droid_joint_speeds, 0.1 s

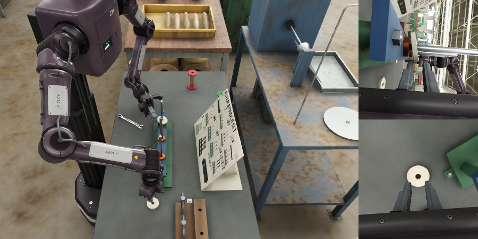R joints 36 59 -68 87 -62 -23 117, 396 -335 65, -2 1 -100, 18 98 0, 24. L joints 9 40 -101 83 58 30 -49, 280 34 119, 63 -78 0, 0 0 100, 15. Torso joints 872. Base. Camera 642 -888 1124, -18 68 -72, 96 27 2

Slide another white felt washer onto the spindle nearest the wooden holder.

[-0.08, -0.11, -0.05, -0.18, 0.20, -0.02, -0.14, 0.43, -0.11, 0.01, -0.07, 0.10, 0.04, -0.03, -0.16, 0.86, 0.001, 0.000, 0.000, 0.00]
